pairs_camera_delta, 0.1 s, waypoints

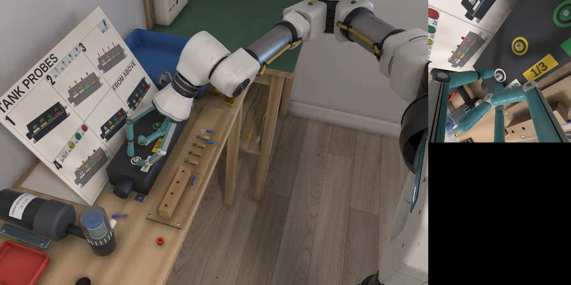R -177 32 878, -55 71 45, 84 46 29, 39, tips 0 -17 199, -38 -22 123, -15 8 200. Base. Camera 741, 1 -68 -73

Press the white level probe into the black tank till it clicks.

position x=+0 y=+1 z=+0 rotation rx=+0.0 ry=-0.2 rz=+0.2 grip=+3 thumb thumb_x=+0 thumb_y=-2 thumb_z=+0 index index_x=+0 index_y=+0 index_z=+1 middle middle_x=-1 middle_y=+2 middle_z=+0 | base forward=+0 left=+1 turn_left=+0.0
